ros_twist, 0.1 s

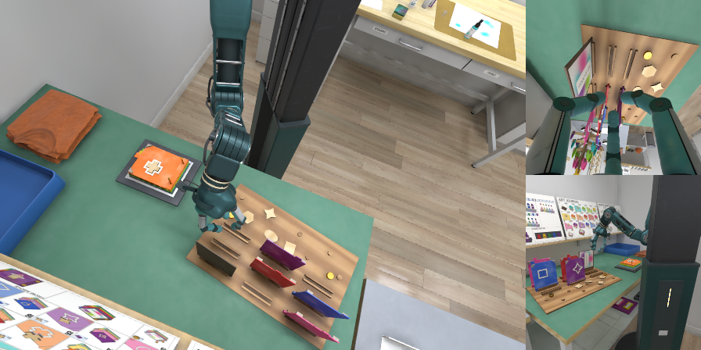R 157 376 185, -18 29 -94, -92 -39 6, 28, tips 0 -22 152, 19 11 152, -19 11 153. Base. Camera 215 558 863, -25 -39 -89, -95 26 15

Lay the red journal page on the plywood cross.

twist: {linear: {x: -0.129, y: 0.189, z: 0.037}, angular: {x: 0.19, y: 0.07, z: 0.43}}
gripper: {position: 0.028}
thumb: {thumb_x: 0.000, thumb_y: 0.000, thumb_z: 0.000}
index: {index_x: 0.000, index_y: 0.000, index_z: 0.000}
middle: {middle_x: 0.000, middle_y: 0.000, middle_z: 0.000}
cmd_vel: {linear: {x: 0.000, y: 0.000}, angular: {z: 0.00}}
